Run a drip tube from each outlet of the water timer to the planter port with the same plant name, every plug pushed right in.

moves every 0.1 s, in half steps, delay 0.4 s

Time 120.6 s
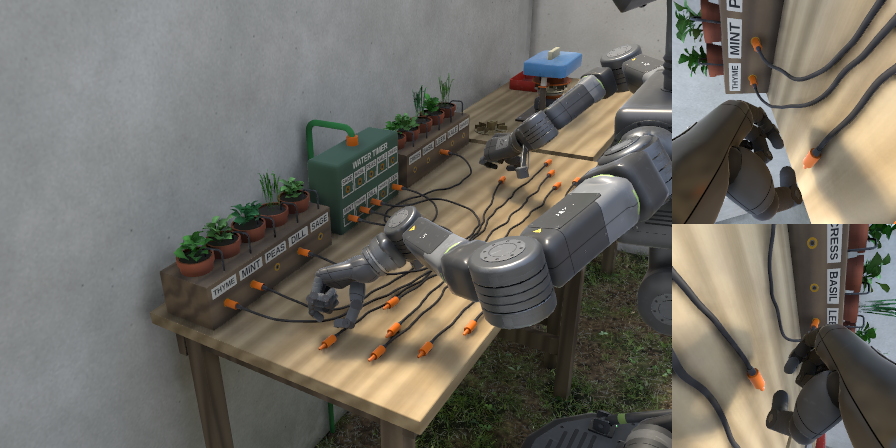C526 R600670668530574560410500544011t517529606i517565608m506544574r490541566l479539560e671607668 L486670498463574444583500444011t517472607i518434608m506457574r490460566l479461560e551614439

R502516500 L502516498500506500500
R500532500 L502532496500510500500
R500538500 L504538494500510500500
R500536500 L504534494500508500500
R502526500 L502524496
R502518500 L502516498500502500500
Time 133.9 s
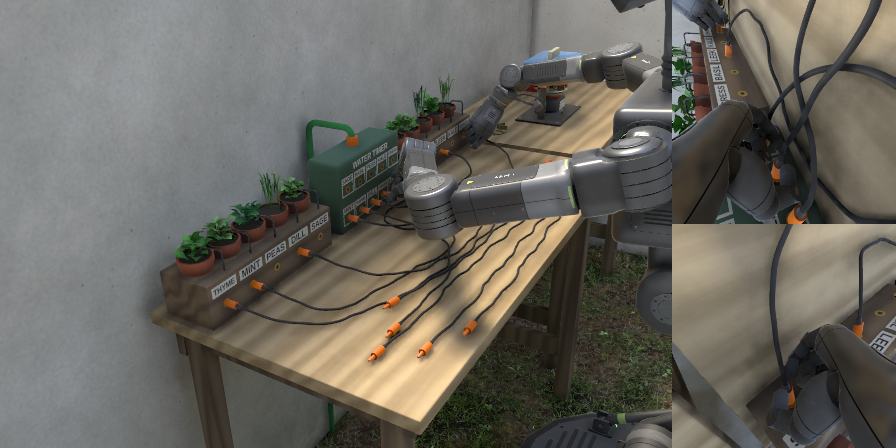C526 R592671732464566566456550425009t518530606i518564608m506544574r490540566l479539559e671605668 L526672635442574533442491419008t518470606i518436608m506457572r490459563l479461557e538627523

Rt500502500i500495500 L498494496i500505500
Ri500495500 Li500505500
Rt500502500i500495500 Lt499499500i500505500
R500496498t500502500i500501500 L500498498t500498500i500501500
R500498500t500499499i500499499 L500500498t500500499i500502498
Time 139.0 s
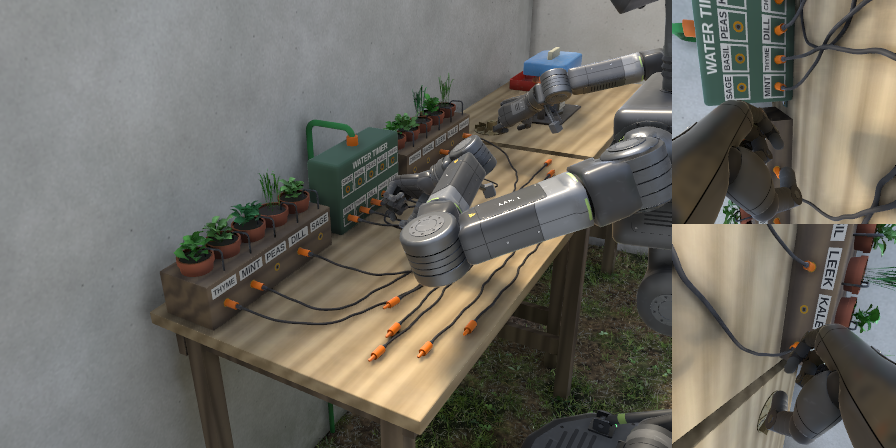C526 R617659711520567571402515513012t517528607i517566608m507544574r490540566l479539559e706602661 L521658567442574466549499413012t517472606i517434608m506456574r490460566l479461560e533630489

R534508468497536512500 L490520415500484500500
R538514467497536512500 L492526417500488500500
R543524461499532510500 L490528421
R547532457499524508500 L491530427
R543538459500514504500 L493526435
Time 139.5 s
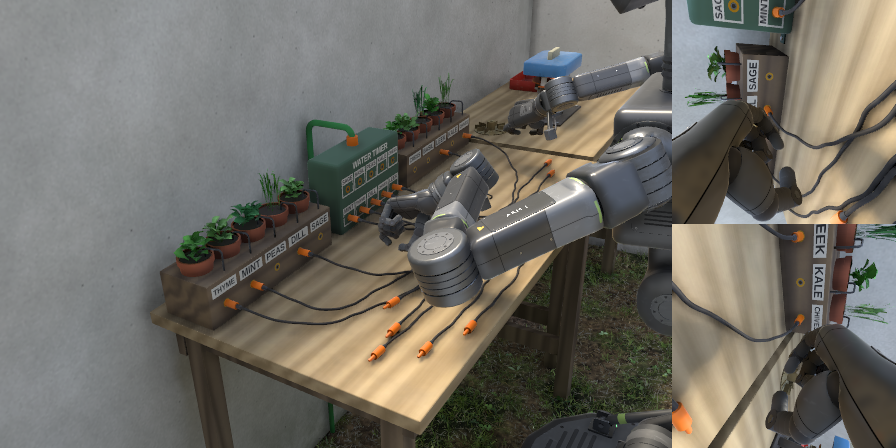C526 R625660704533572562410505543012t517528607i517566608m507544574r490540566l479539559e708603661 L519662545451574455568500426012t517472606i517434608m506456574r490460566l479461560e536631473

R536534468 L494522445
R519522481 L496512468
hold
hold
L498500500
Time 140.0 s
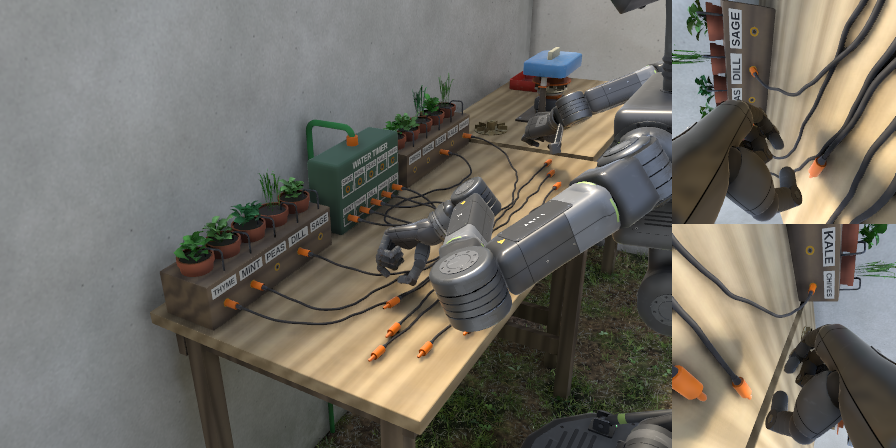C526 R635668695539574555419500558012t517528607i517566608m507544574r490540566l479539559e711605659 L517668529452574453569500428012t517472606i517434608m506456574r490460566l479461560e541628458

R500498500
hold
hold
R500500500 L500500500
hold
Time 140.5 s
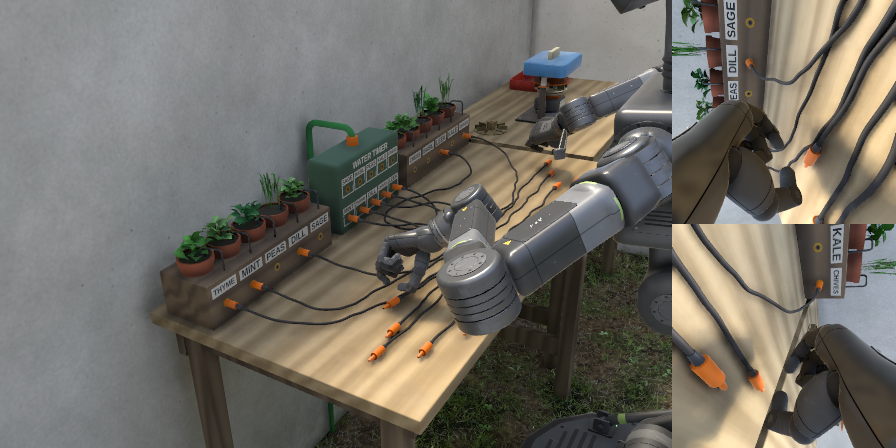C526 R637670694539574555419500558012t517528607i517566608m507544574r490540566l479539559e712605658 L516670526452574453569500428012t517472606i517434608m506456574r490460566l479461560e543627453

hold
R500498500
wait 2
R500502500 L500518500
R500506500 L500536500e502508502
R500510498 L498540504e502510506
R498510498 L491528509e497508510
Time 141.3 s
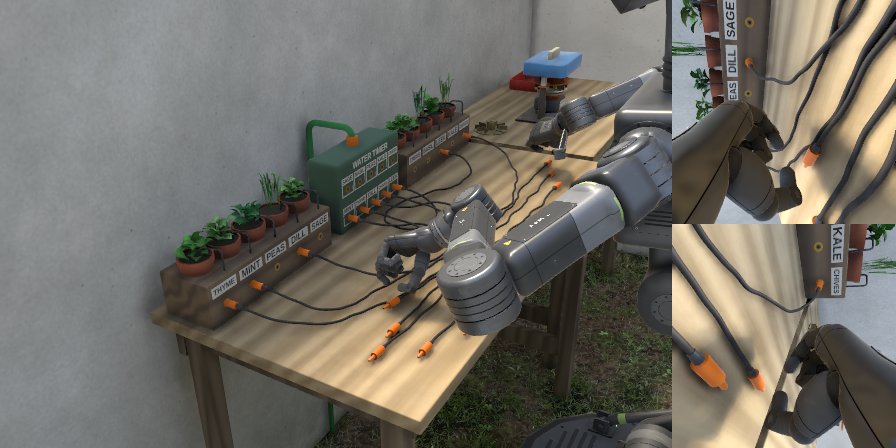C526 R637670694539574555419500558012t517528607i517566608m507544574r490540566l479539559e712605658 L516670526452574453569500428012t517472606i517434608m506456574r490460566l479461560e543627453

R500510500 L483516519
R500510500 L474506526
R500508500 L470498530
R500510500 L474498526
R500510500 L494498506
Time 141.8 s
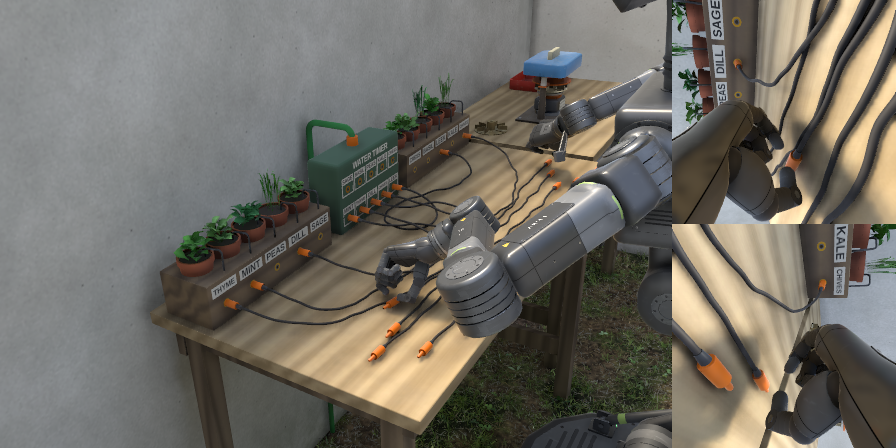C526 R637672694539574555419500558012t517528607i517566608m507544574r490540566l479539559e711605659 L516676527452574453570500428012t517472606i517434608m506456574r490460566l479461560e543629455

R500508500 L515498483
R500506498 L530498466
R500506498 L533498464
R500506498 L530500466
R500504498 L526500472
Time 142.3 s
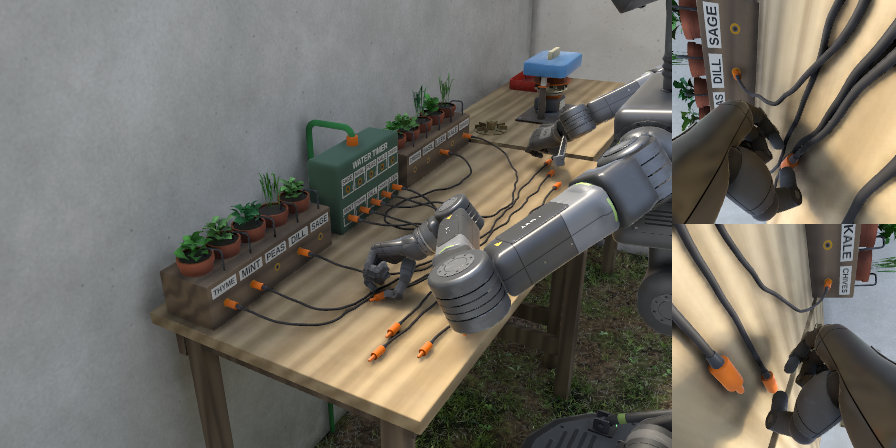C526 R637675694539574555419500558012t517528607i517566608m507544574r490540566l479539559e711605659 L510677533452574453570500428012t517472606i517434608m506456574r490460566l479461560e541631460

R500504500 L513500487
R500504500 L498500502
hold
L496500504
hold
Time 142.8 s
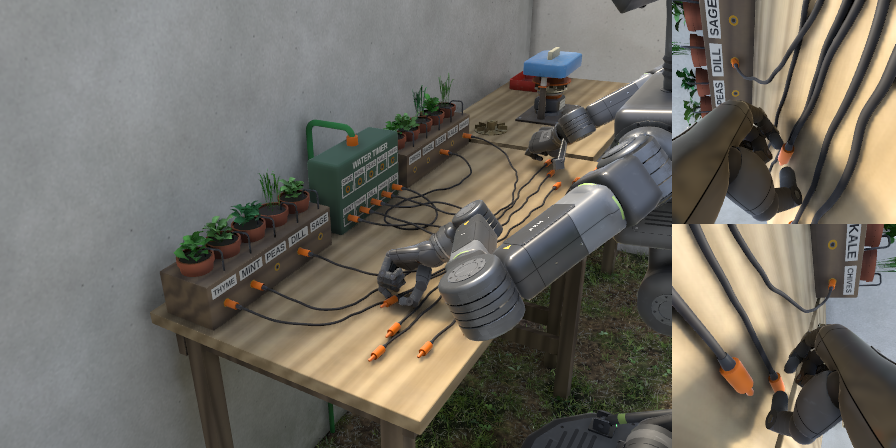C526 R637677694539574555419500558012t517528607i517566608m507544574r490540566l479539559e710606660 L518677525452574454569500428012t517472606i517434608m506456574r490460566l479461560e544629453

hold
hold
R498502498 L498502500
R500506500 L498506502
R500508500 L498508502500498500500
R500508500500502500500 L498508502
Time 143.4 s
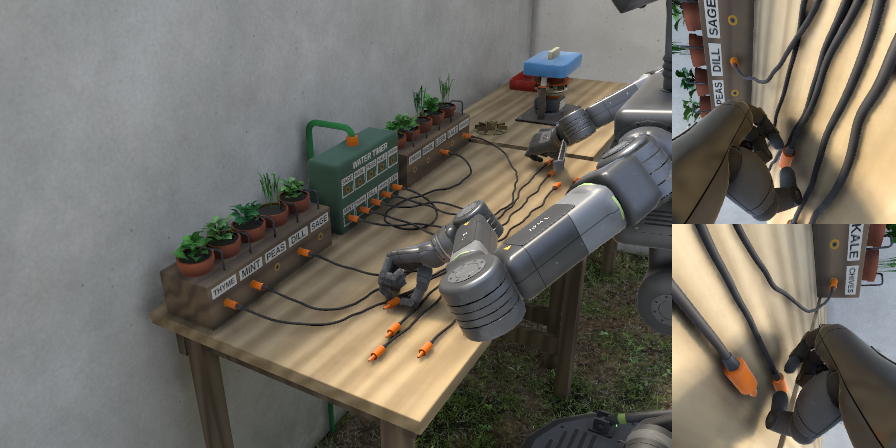C526 R637677694539574555419500558012t517528607i517566608m507544574r490540566l479539559e709606660 L517677526452574453569500428012t517472606i517434608m506456574r490460566l479461560e544629453

hold
L500506500
hold
Li500498501
hold
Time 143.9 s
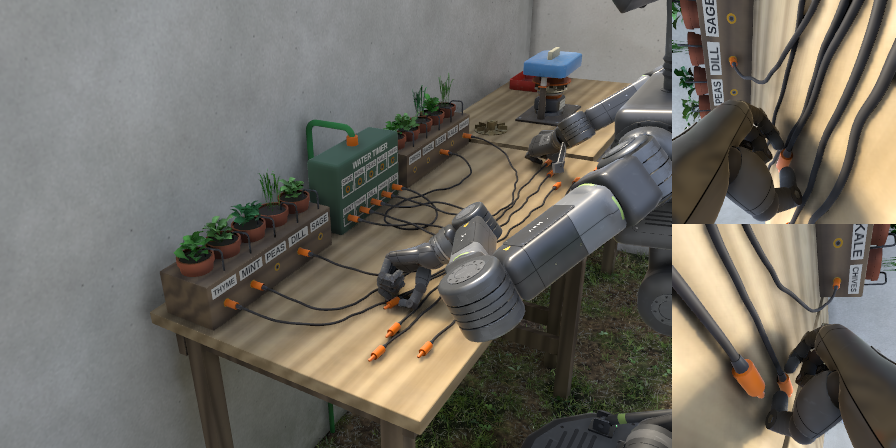C526 R637679694539574554419500559012t517528606i517566608m507544574r490540566l479539559e708606660 L517678526452574453570501429011t517472606i518436607m506456574r490460566l479461560e544630454

Rt501504500i501495500 Lt500495500i500504501
hold
R500502500i501495500
R500502500t500503500i500495500 Lt500498500i500505500
Ri500495500 Lt500498500
Rt500502500i500495500 Lt500498500i500501500
Rt500499499i500499499 Lt500498500
Rt501503498i501496498m500500498r500500498l500501499 Lt500497500
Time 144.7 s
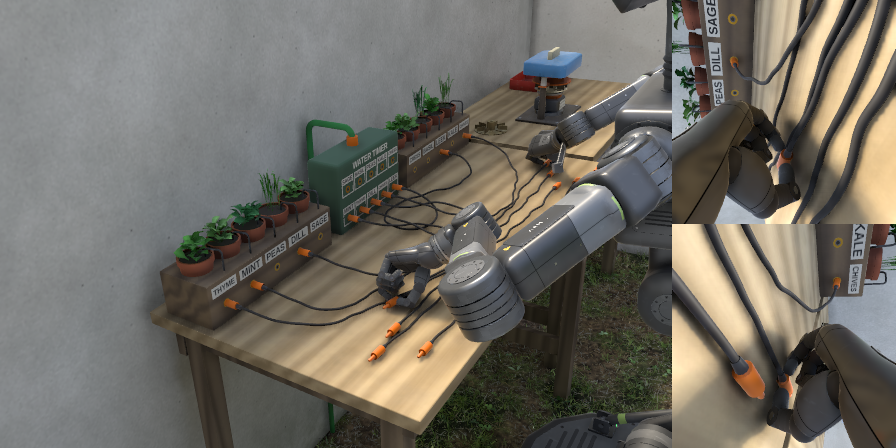C526 R637679694539574554419500559006t517531606i518562608m507544574r490540566l479539559e708606660 L516678526452574453570501429006t517468606i518438608m506456574r490460566l479461560e544630454

Rt501507496i501493496m500500497r500500497l501500497
Rt501508496i501492496m500500497r500500497l501501497 Lt501501499i501502499
Rt501508496i502491496m500500497r500500497 Lt501498497i501506497m500500498r500499498l500500498
Rm500500497r500500497l501501498 Lt501494496i502509496m500500497r500500497
Rm500500497r500500497l500500498 Lt501493496i502509496m500500497r500500497l501500497
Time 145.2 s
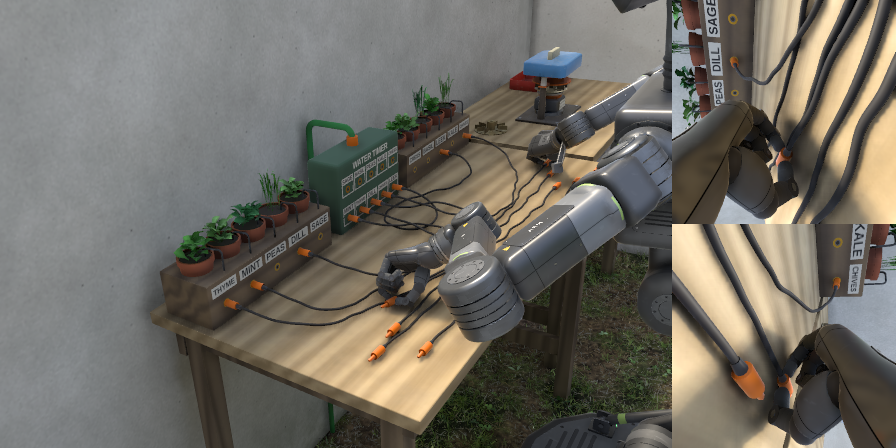C526 R637679694539574554419500559004t517533606i518559607m507544574r490540565l478539559e708606660 L516678526452574453570501429003t517465606i518438608m506456574r490460566l479461560e544630454

Rm500500497r500500497l500500498 Lm500500497r500500497
Lm500500497r500500497l501499498
Rm500500497r500501497l500501498 Lm500500497r500500497l501499498
Li501509496m500500497r500500497l500500498
Rm500500497l500501498 Lm500500497r500500497l500500498
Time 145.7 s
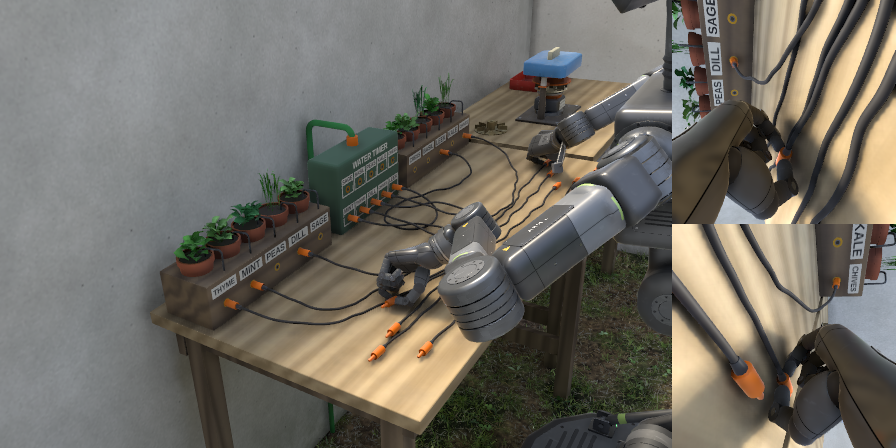C526 R637679694539574554419500559002t518534606i519559607m507544568r490540560l479540555e708606660 L516678526452574453570501429001t517464605i518439607m507456572r490460563l479461557e544630454

Lm500500497l500500498
Rm500501498r499501499l500501499
Lm500500497r499499499l500499498
hold
Rr500502499
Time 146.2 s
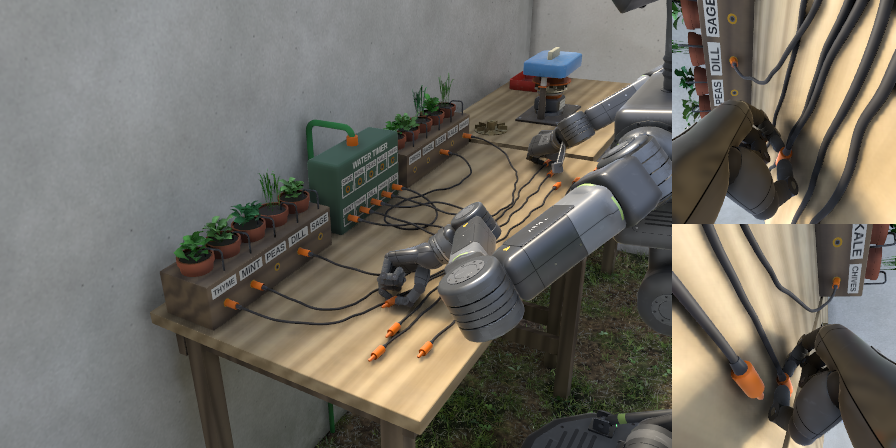C526 R637679694539574554419500559002t518534606i519559607m507544563r490541557l478541551e708606660 L516678526452574453570501429001t518464605i518439607m507456565r491460558l479460553e544630454

R500500498 L504504498m500499499r500499499l500499499
R500490498 L504494498
R500476498 L502480498
R498462500500498500500t501506497i501492496 L500464500t501493497r500498499
R494458504500494498500t500503498i500494497 L496456504500504500500
R479460511500486496500t500502499i500495498 L491454517500512500500e492478503
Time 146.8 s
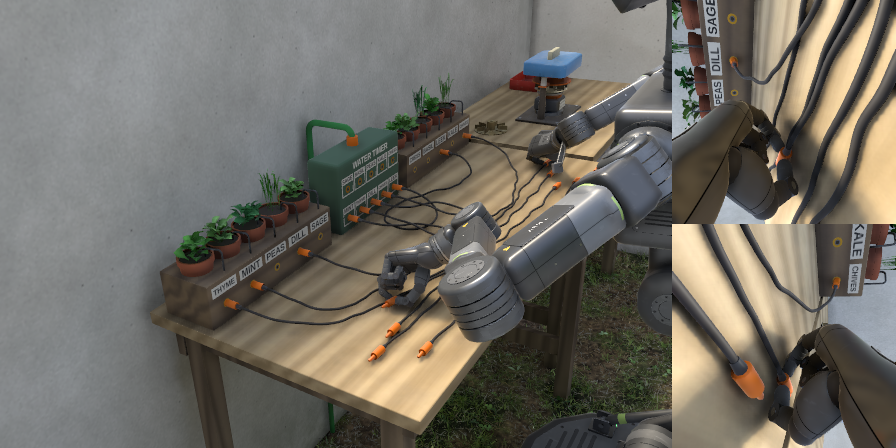C526 R637679694539574554419500559003t518534606i519559608m507545562r490543556l478542551e708606660 L516678526452574453570501429002t518464605i518439607m507456563r490459557l478459551e544630454

R465466520501476492500m500500501r500500501 L483454535498520500500e485474509
R454474525501468490500 L478456551498528498500e485478515
R450480529501464488500t500503498 L474458558498532498500
R448482528501462488500t500504498i501494497 L474460560498534498500
R448482528501462490500t500505497i501493496 L476462558498534498500
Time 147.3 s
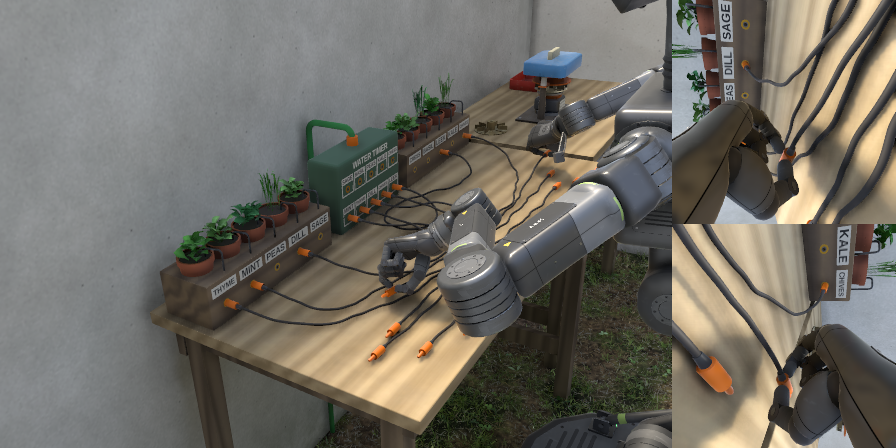C526 R636671695538574556417501555003t518534606i518558608m507545562r490543555l478542551e711605659 L516671528451574455568500426001t518464606i518441607m507455562r490457556l478458551e543627454

R450482525501462490500t500506497i501492496 L482464561498534498500t501495498i501504499
R452484523501462490500t501507496i502492495r500500499 L486464563500532500500i500503500
R454484523501462488500t500508496i502491495 L489466565500532500500t499502503i499500504m500501512r500503510l501503509
R456484523501464488500m500500499 L491468566498532498500t499500503i500501503
R461484517501466490500e477484510 L496472562498530498500t499498502i500502502
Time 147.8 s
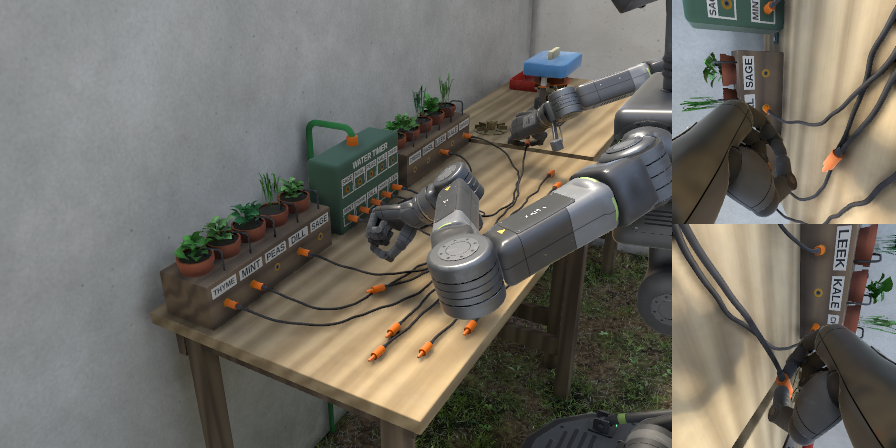C526 R622666703525570567404510525003t518533606i518558608m507545563r490543556l478542551e707604661 L509659544441574469543497410000t518459603i519446604m507455562r490457556l478458551e539622459

R477490508500478494500 L499482540500520500500t500499500i500501500
R494494502 Lt501495497i501505497m500500498r500499499l500499499
Rt500505497i501493496 L502498496t500498498i500503498m500500497r500500497l501500497
Rt500503499i500496498 Lt500498499i500502499m500500497r500500497
R500498498m500500501 L502500494500496500500t500499500i500501500l500500499
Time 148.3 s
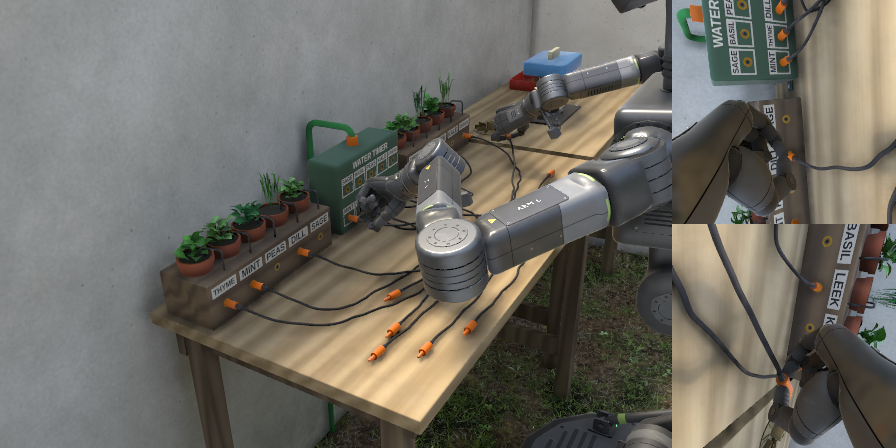C526 R610662709510568573402520495003t518534606i519558608m507545562r490543556l478542551e702601663 L507652561435574484518495402000t517459607i519447608m507456574r490460565l479461559e535620467

L505504484500488500500t500504500i499496500m500500501r500500501l500500501
Rr500500501 L510508473502478500500t500510500i499490500m499500502r500500502
R500496498 L515510461504468502500t500512501i498488500m499500503l500500502
L519510453504464502500t500509502i499491500r500500502
L522514449502462502500t500504500
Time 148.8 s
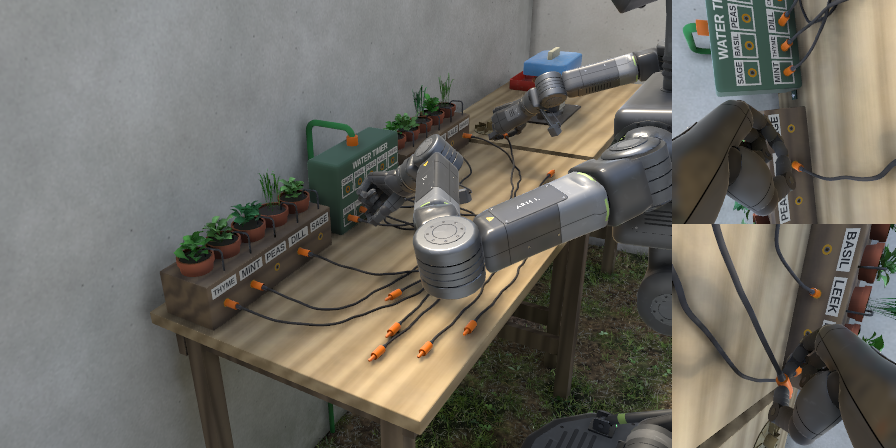C526 R610662709509568573402520493003t518533606i518558608m507545563r490543556l478542551e702601663 L507652561435574484518495402000t517459606i519447608m507456571r490460563l479461557e535621467

L520518445502460502500i500499500m500500501l500500501
L522526443502460502500
L522534441502462500500
L522546439502468500500
L520552443502476502500
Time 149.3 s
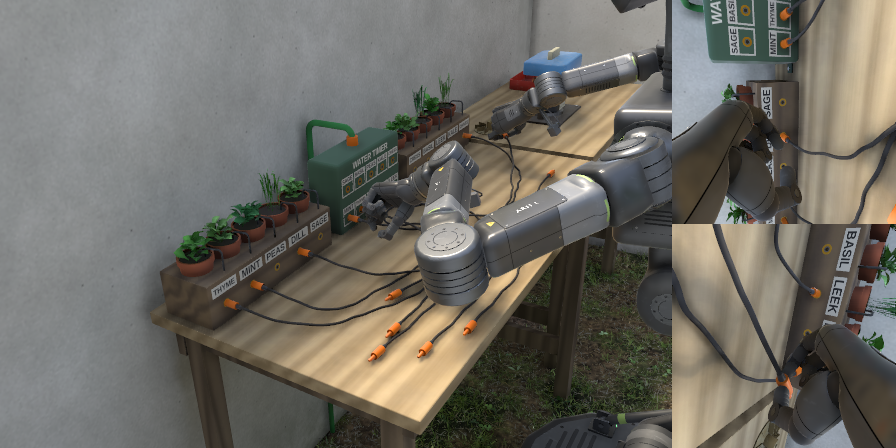C526 R610662709509568573402520493003t518533606i518558608m507545563r490543557l478542551e702601663 L511654551440574470542498409011t517471607i518435608m506456574r490460565l479461559e536623466

L517552455
L512540471500496500500e512502477
L505522484e505496486
hold
hold
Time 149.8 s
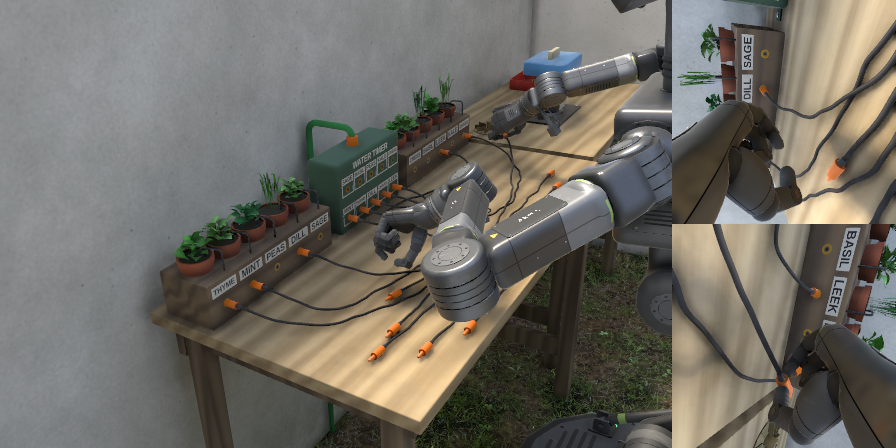C526 R610662709509568573402520493003t518533606i518558608m507545563r490543557l478542551e702601663 L517664537450574456566500425011t517471606i518434608m506456574r490460566l479461560e539629463

hold
L500518498
L502536498
L504540496
L509528491500498500500
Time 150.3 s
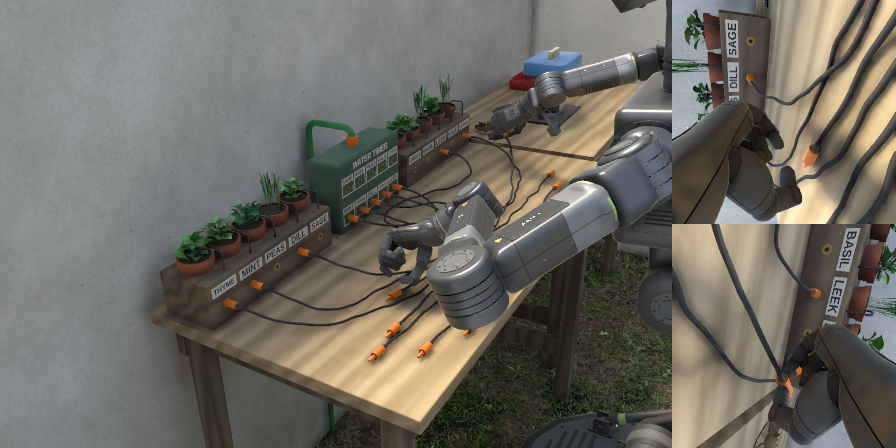C526 R610662709509568573402520493003t518533606i518558608m507545563r490543557l478542551e702601663 L518670533451574455568500426011t517471606i518434608m506456574r490460566l479461560e541629460

L517514481
L522504475
L513498485
L498498502
L483500519
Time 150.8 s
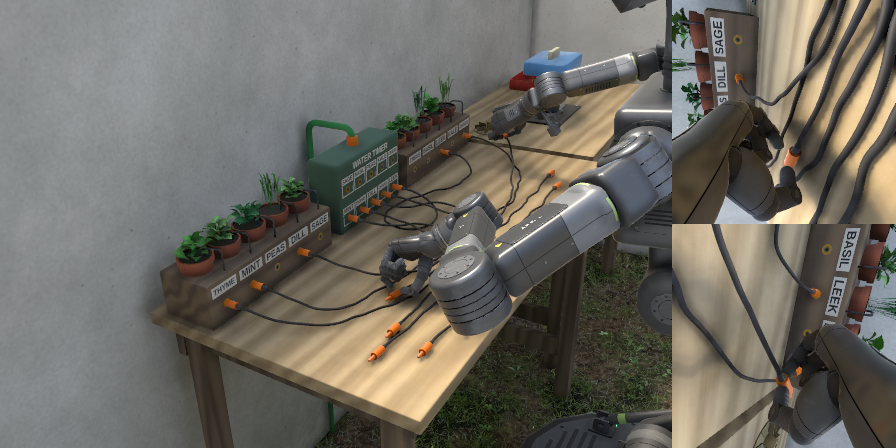C526 R610662709509568573402520493003t518533606i518558608m507545563r490543557l478542551e702601663 L519676532451574454568500427011t517471606i518434608m506456574r490460566l479461560e542632460

L474500528
L472498528
L476498524
L489498509
L502500496
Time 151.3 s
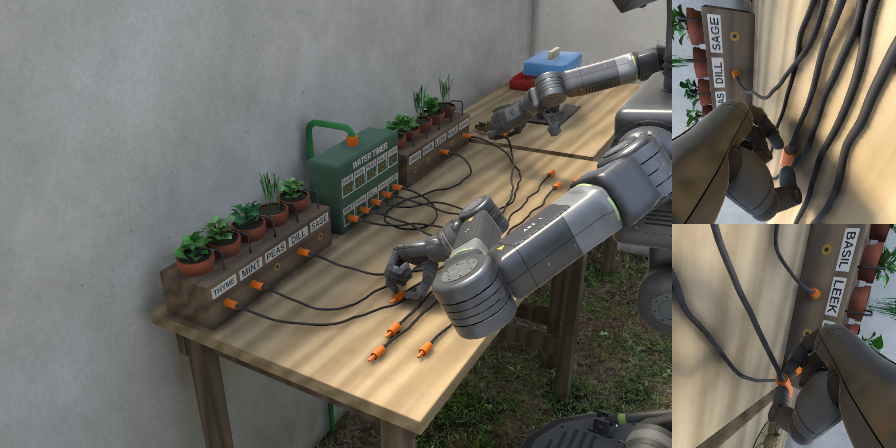C526 R610662709509568573402520493003t518533606i518558608m507545563r490543557l478542551e702601663 L520677531451574454568500427011t517471606i518434608m506456574r490460566l479461560e542632459

L507500490
hold
hold
hold
hold
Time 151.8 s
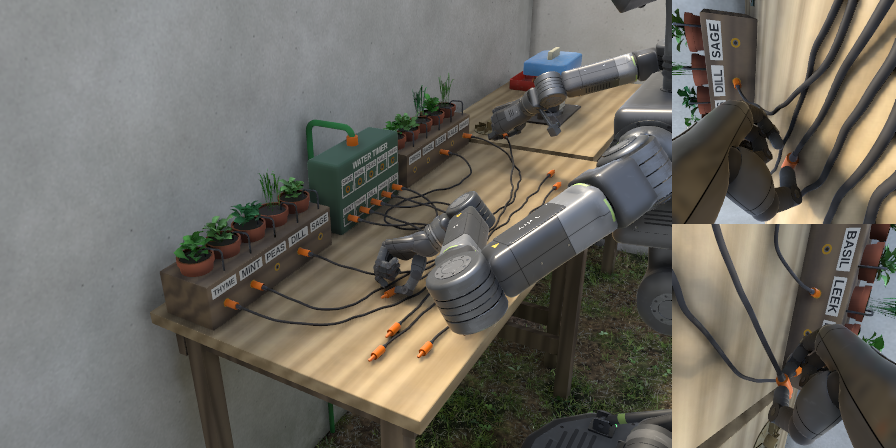C526 R610662709509568573402520493003t518533606i518558608m507545563r490543557l478542551e702601663 L516677535451574454568500427011t517471606i518434608m506456574r490460566l479461560e541633462

hold
L502502498500504500500
L502506498500508500500
L502508496500510500500
L502506496500508500500
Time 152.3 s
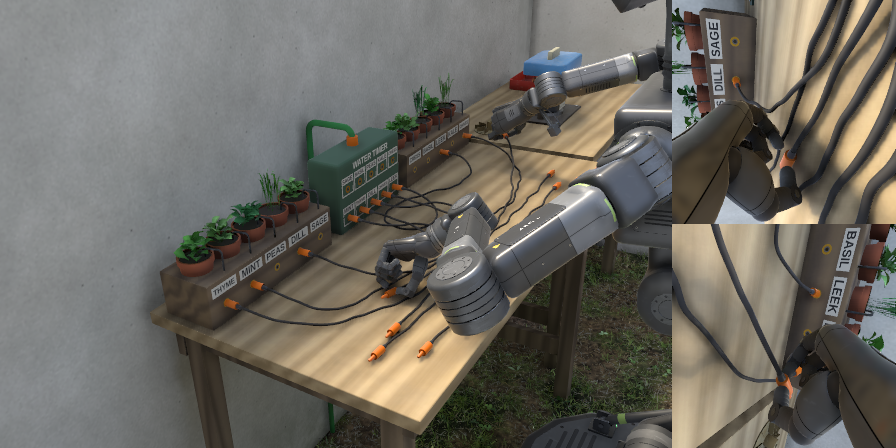C526 R610662709509568573402520493003t518533606i518558608m507545563r490543557l478542551e702601663 L516677535451574454568500427011t517471606i518434608m506456574r490460566l479461560e541633462

L502504498500506500500
hold
hold
hold
Lt500495500i500505500
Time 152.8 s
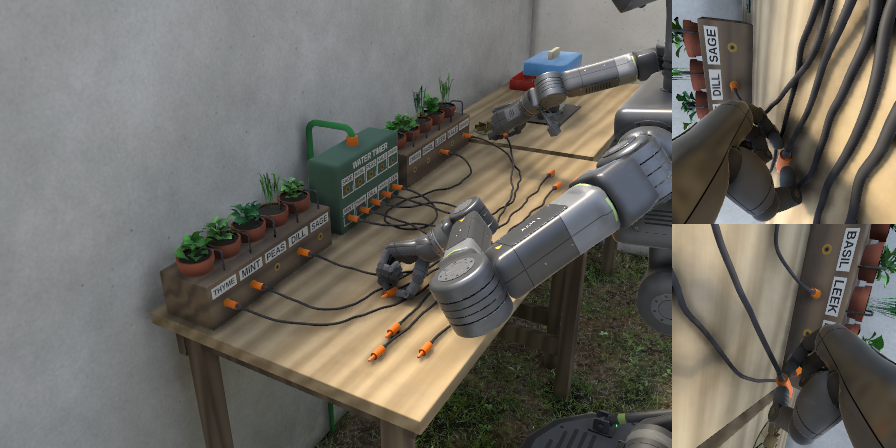C526 R610662709509568573402520493003t518533606i518558608m507545563r490543557l478542551e702601663 L517679535449574457564500423011t517471606i518434608m506456574r490460566l479461560e542633460

hold
Li501505500
Li501506500
hold
L500502496t501499500i501506499
Rt499503498i501495497 Lt501498500i501506499
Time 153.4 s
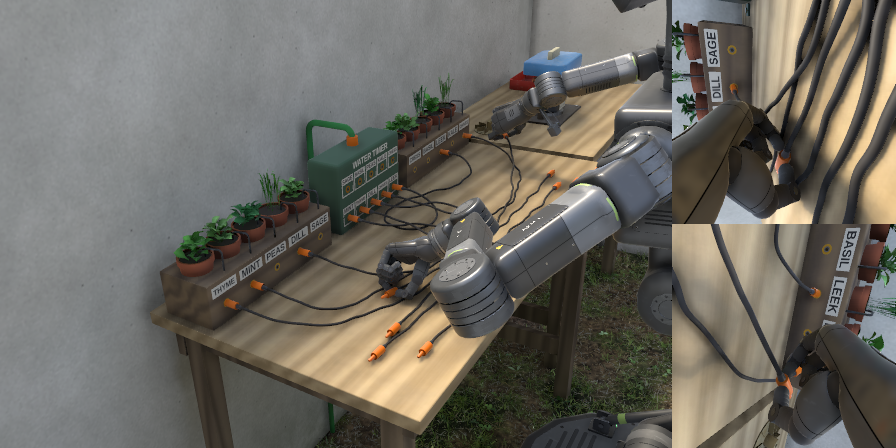C526 R610662709509568573402520493003t518533606i518558608m507545563r490543557l478542551e702601663 L517679535448574458563500423006t517467606i518437608m506456574r490460566l479461560e542633460

Lt500501499i500503498
Lt500497498i501506497m500500498r500500499l500500498
Lt501492496i502509495m500500497r500500497l501500497
Lt501491496i502510495m500500497
Lm500500497r500500497l501499497
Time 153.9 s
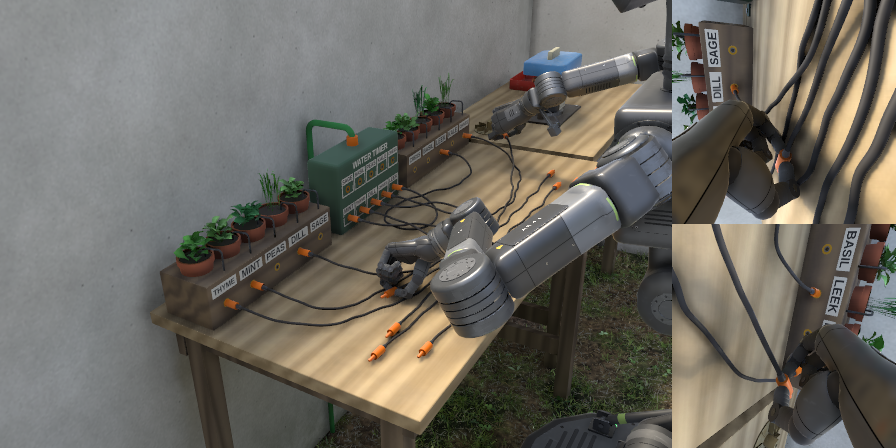C526 R610662709509568573402520493003t518533606i518558608m507545563r490543557l478542551e702601663 L517679535448574458563501422003t518466607i518441609m506456574r490460566l479461560e542632459

Lm500500497r500500497
Lm500500497l500500498
Lm500500497r500500497l500500498
hold
Lt501491496m500500497r500499497l500499498
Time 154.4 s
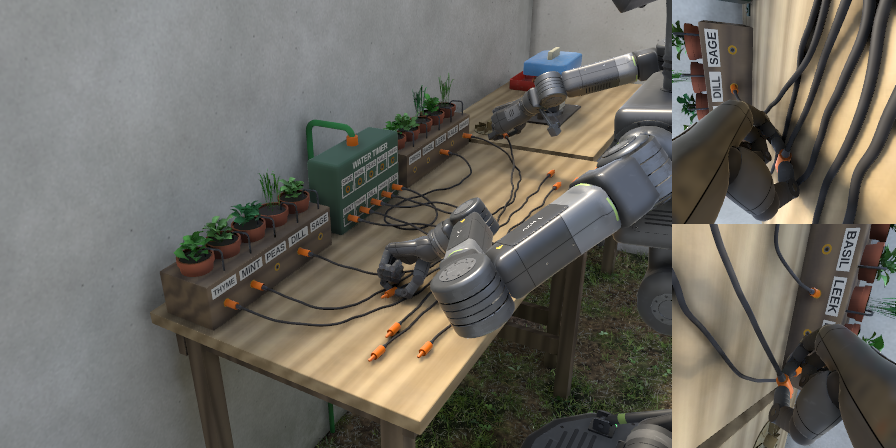C526 R610662709509568573402520493003t517533606i518558608m507545563r490543557l478542551e702601663 L517679535448574458563500423002t518466606i518441608m506456570r490460562l479460556e542632459

hold
Lm500500497l500499498
Lm500499498r499499499
hold
L500500498
L500490498r500499499l500499500
R500496498 L500476498
R498492500500498500500 L498464500t501493496i502509495m500500499r500498499e490480499
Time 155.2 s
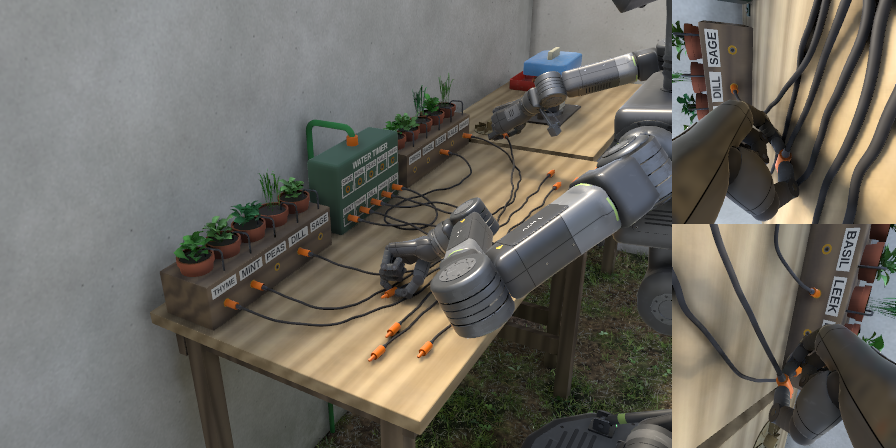C526 R610662709509568573402520493003t517533606i518558608m507545563r490543557l478542551e702601663 L517679535448574458563500422003t518466606i518441608m506456563r490459557l479459551e542632459

R494490502500494498500 L498456504500504500500t500495498i501507497
R486490505500484494500 L493456514500510500500t500496498i501506497
R479490509501476492500 L488456527500516500500m500500501
R481490509500480494500 L483454545498526498500
R487492507500486496500 L478450561498534498500r500501501
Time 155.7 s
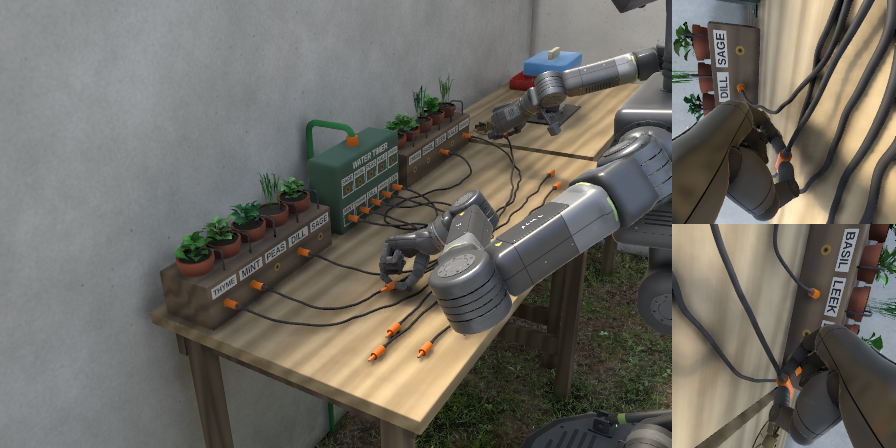C526 R609661709509568573402520493003t517533606i518558608m507545563r490543557l478542551e702601663 L517674535448574458563500422003t518466606i519442608m506455563r490457556l478458551e541631459

R486494505500486496500 L477452567498538498500
R481494507500478494500 L479452571498540498500t501494498i501507497
R475492508500474494500 L485454573498540498500t500493497i501508496r500499499
R477492508503474492500 L489454575498540500500m500500499
R477492506503474492500 L496458580498540500500t501491496i502509495
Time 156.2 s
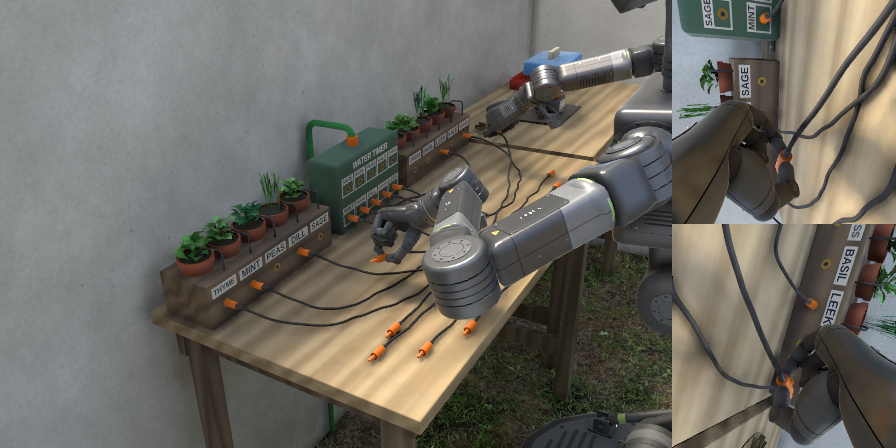C526 R605660711501568574406525478003t517533606i518558608m507545563r490543557l478542551e699600664 L512663546441574468546498411003t518466606i519442608m506455563r490457556l478458551e538626462

R478492504501472492500 L500462582498538498500t501490495i502510494e481480549
R480492503501472492500 L508464587498538498500
R480492501501472492500 L516464591498538498500
R482492499501474492500 L525468596498538498500
R482492499501474492500e476490504 L531470598500538498500
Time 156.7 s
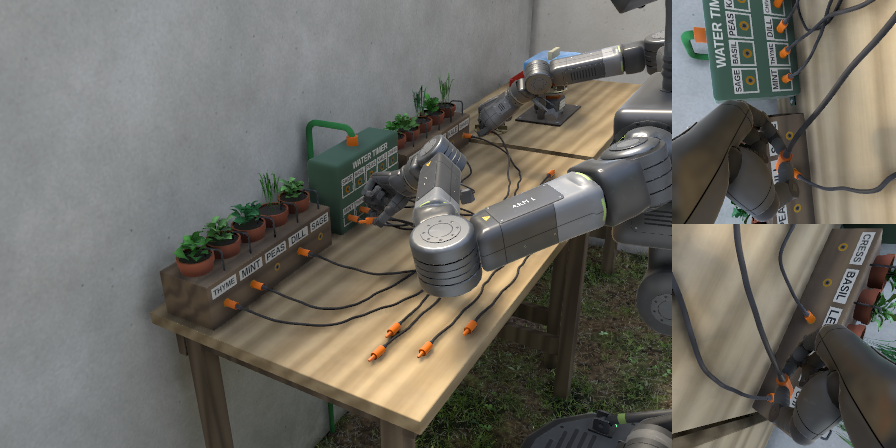C526 R598659714488567573415532457003t517533606i518558608m507545563r490543557l478542551e694598665 L509651569434575489510495401003t518466606i519442609m506455563r490457556l478458551e533621473

R484494497501476492500 L535474599500538498500
R486492495500478494500 L539478597498534498500
R489496491500478494500 L545484595498532500500
R490496493502480494500 L550486594500530500500t501492496i502509495
R491496491502482494500 L552488592500528500500t501491495
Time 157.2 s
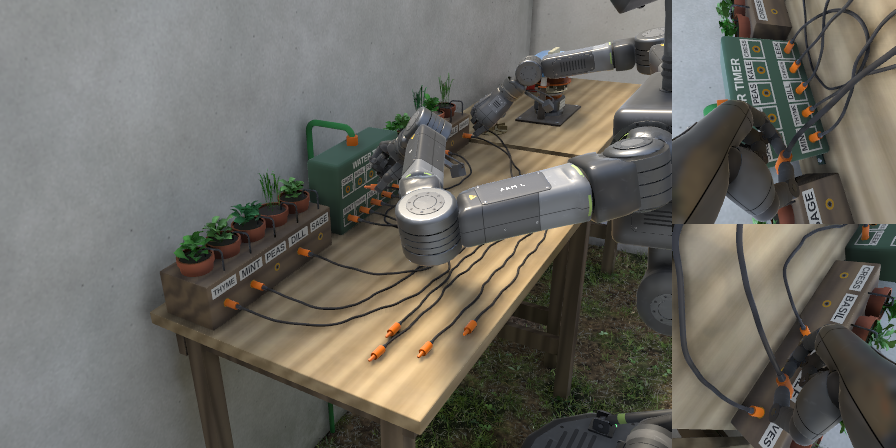C526 R593657714477568569430537439003t517533606i518558608m507545563r490543557l478542551e688596667 L515644594435576510477493403003t518466606i518442609m506455562r490457556l478458551e530617490

R492498493500486496500 L550492590500526498500i502510494e514488583
R484510497500486496500 L540506585498524498500
R478524502500486496500 L525522574500520500500
R472540506500488496500 L504540556500514500500
R469546512 L487548539
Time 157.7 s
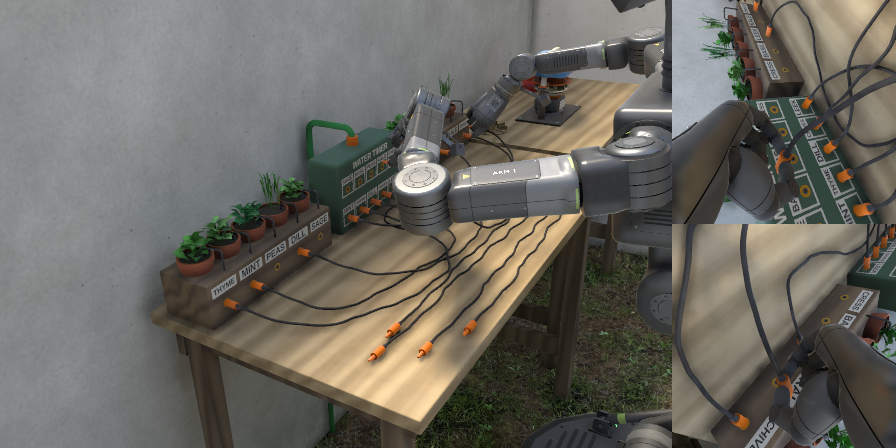C526 R590657713469569566442541430003t517533606i518558608m507545563r490543557l478542551e685597667 L526641617440576523455492411003t518466606i519442609m506455562r490457556l478458551e531615508

R473546514500498498500 L478546523
R477540512 L481542513t500493497i501507496
R488522505 L488524505t500496498i501505497
R496508500 L494508500
Lm500500501
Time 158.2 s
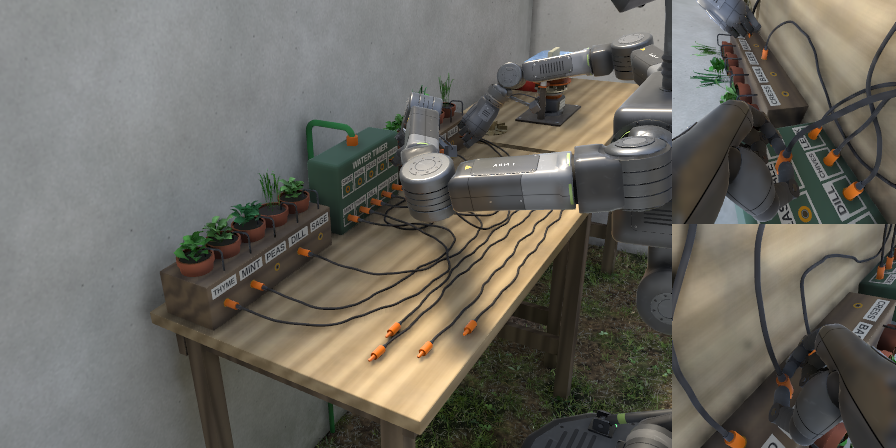C526 R583668716466570562449542425003t517533606i518558608m507545563r490543557l478542551e674601668 L528650634444577530444491417003t518466606i518442609m506455562r490457556l478458551e536618523

hold
hold
hold
hold
R500494496 L502496498
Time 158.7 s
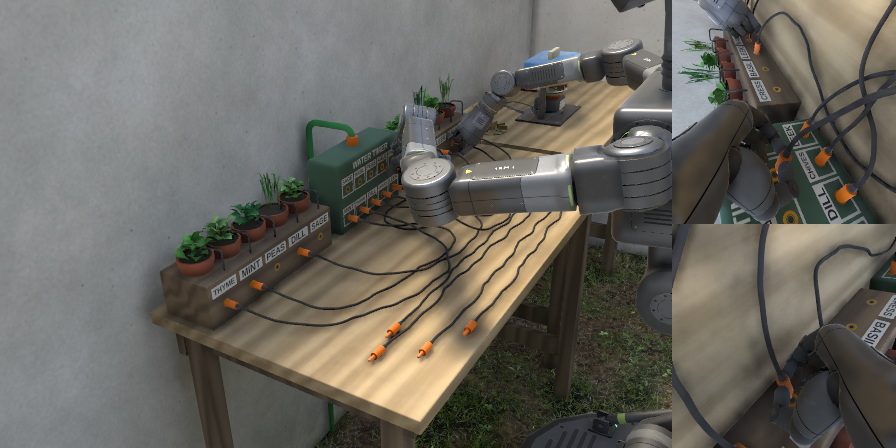C526 R582671717466570562449542425003t517533606i518558608m507545563r490543557l478542551e671603668 L526654635443577530444491417003t517466606i518442609m506455563r490457556l478458551e536620524

hold
hold
L500496496
hold
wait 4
R496496502500496498500 L496496502500504498500
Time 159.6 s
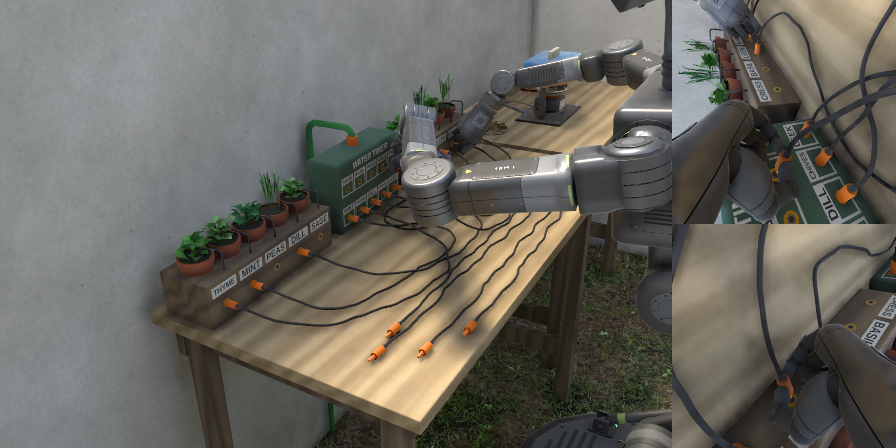C526 R581671716466570562449542425003t517533606i518558608m507545563r490543557l478542551e671603668 L526654634443577530444491417003t517466606i518442608m506455563r490457556l478458551e536620524

R494496504498492496500 L494494504498506498500
R490496505 L492494505
R492498503 L492496503
R492496503 L492496503500500498500
R492496501e480498501 L492496501
R494494502500500500500
Ri501494497 L496498500i501506497r500500501
Rt499504498i501493496r500500499 Lt500495498
